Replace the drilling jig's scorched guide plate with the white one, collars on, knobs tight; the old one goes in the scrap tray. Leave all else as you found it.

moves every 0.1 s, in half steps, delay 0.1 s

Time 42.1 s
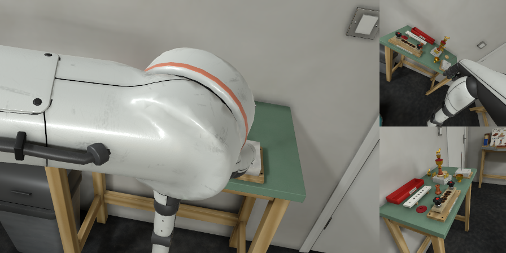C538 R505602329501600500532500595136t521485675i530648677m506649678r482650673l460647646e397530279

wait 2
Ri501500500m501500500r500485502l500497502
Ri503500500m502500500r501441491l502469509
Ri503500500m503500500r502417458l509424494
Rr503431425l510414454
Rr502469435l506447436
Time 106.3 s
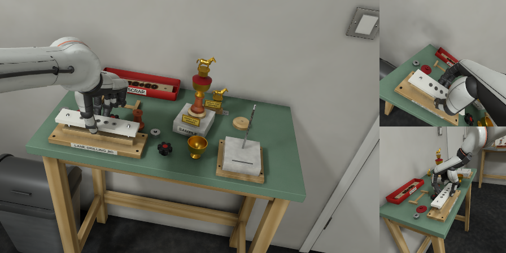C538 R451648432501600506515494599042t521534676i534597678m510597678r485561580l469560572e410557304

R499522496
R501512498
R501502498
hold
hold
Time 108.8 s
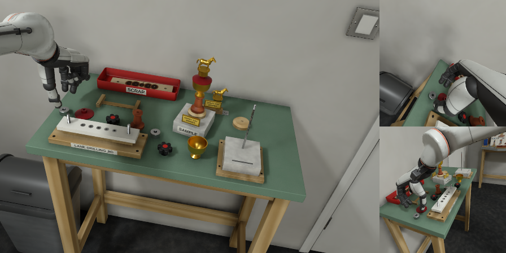C538 R419648460502600505515495599055t521528677i534605678m509605678r486557594l470555585e405564322

R503518497
R503506497
hold
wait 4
R503498497
hold
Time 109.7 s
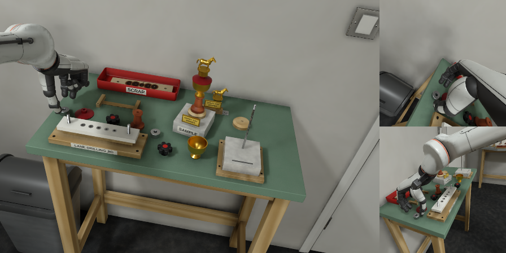C538 R419652460501600506515494599055t521528677i534605678m509605678r486557594l470555585e405565323

hold
hold
R499506498t500505500i500495500m500494500
R497516495
R497520495i500495500m500494500
R499518498499498502500t500504500i500495500m500494500
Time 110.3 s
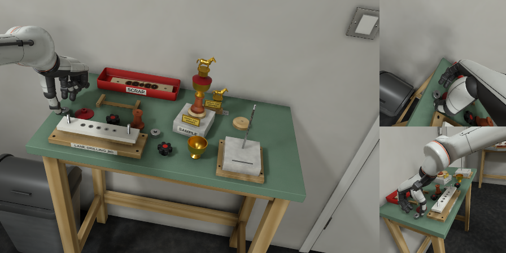C538 R419654459501600506515494599047t522532677i534601678m509600678r486557594l470555585e405565323

R501516498i500495500m500494500
R502514499500500500500t500504500i500495500m500494500
R501512496t500504500i500495500m500494500
R499510498t500504500i500495500m500494500
R501504498t499504500i500495500m500494500
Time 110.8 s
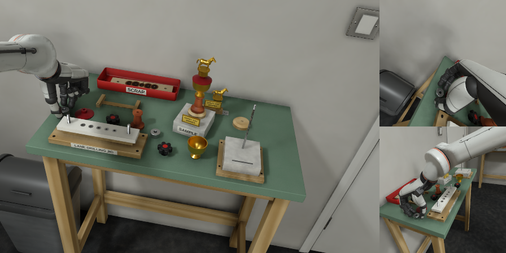C538 R419659459501600506514494599034t522537677i534594678m509591678r486557594l470555585e405566324

Rt500505500i500495500m500494500
Rt500505500i500495500m500494500
Rt500505500i500495500m500494500
Rt499500500i500494500m500499499
Rt500504499i499499499m500498498
